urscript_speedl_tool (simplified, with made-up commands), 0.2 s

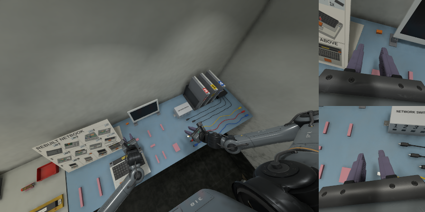R 209 763 200, -47 74 48, 71 0 70, 30. L -230 794 154, -42 60 68, 85 1 52, 36. Base. Camera 901, 0 89 46, 100 0 0

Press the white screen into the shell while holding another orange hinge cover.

right: speedl(in_tool([0.000, 0.000, 0.000, 0.00, 0.00, 0.00]), a=5)
right: rq_move(173)
left: speedl(in_tool([0.155, 0.111, 0.201, 0.08, 0.24, -0.05]), a=5)
left: rq_move(158)
set_base([0.000, 0.000, 0.00])
